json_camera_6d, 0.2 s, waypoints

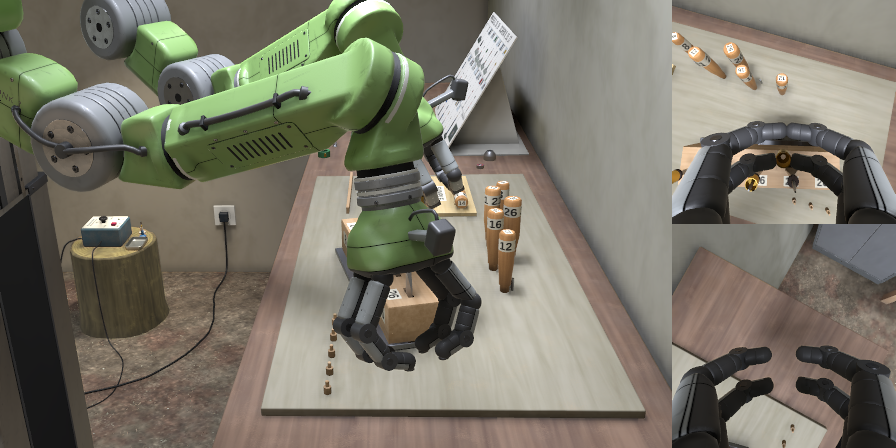R 75 128 725, 17 98 10, -89 20 -41, 23, tips 18 -19 130, 18 20 131, -18 20 131, -18 -19 130. L 140 -37 1051, 43 80 42, 20 37 -91, 0, tips 18 9 130, 18 -4 130, -18 -15 130, -18 15 131. Base. Camera 535, -3 -93 -38
{"right": {"position": [0.075, 0.128, 0.725], "rotation": [0.417, 0.022, -0.909, -0.893, 0.196, -0.405], "gripper": 0.023, "thumb": [0.018, -0.019, 0.130], "index": [0.018, 0.020, 0.131], "middle": [-0.018, 0.020, 0.131], "ring": [-0.018, -0.019, 0.130]}, "left": {"position": [0.140, -0.037, 1.051], "rotation": [0.882, -0.471, 0.003, 0.199, 0.366, -0.909], "gripper": 0.000, "thumb": [0.018, 0.009, 0.130], "index": [0.018, -0.004, 0.130], "middle": [-0.018, -0.015, 0.130], "ring": [-0.018, 0.015, 0.131]}, "base": [0.000, 0.000, 0.000]}

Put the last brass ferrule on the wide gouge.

{"right": {"position": [0.075, 0.128, 0.725], "rotation": [0.413, 0.021, -0.910, -0.895, 0.194, -0.402], "gripper": 0.023, "thumb": [0.018, -0.020, 0.130], "index": [0.018, 0.020, 0.131], "middle": [-0.018, 0.020, 0.131], "ring": [-0.018, -0.019, 0.130]}, "left": {"position": [0.106, -0.026, 1.033], "rotation": [0.881, -0.473, 0.001, 0.197, 0.365, -0.910], "gripper": 0.000, "thumb": [0.018, 0.007, 0.130], "index": [0.018, -0.002, 0.129], "middle": [-0.018, -0.011, 0.129], "ring": [-0.018, 0.011, 0.129]}, "base": [-0.001, -0.001, 0.000]}
